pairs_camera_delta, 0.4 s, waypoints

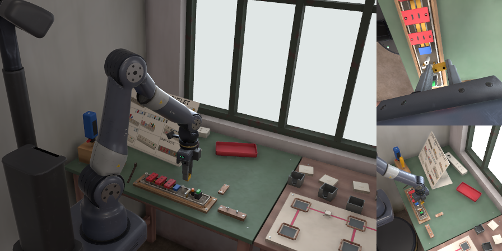R -3 181 1424, -3 89 45, 36 -41 84, 29. Base. Camera 882, 3 -89 -45

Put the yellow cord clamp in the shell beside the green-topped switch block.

position x=+45 y=+26 z=-49 rotation rx=-0.5 ry=+6.3 rz=+3.0 grip=-5 | base forward=+0 left=+0 turn_left=+0.0
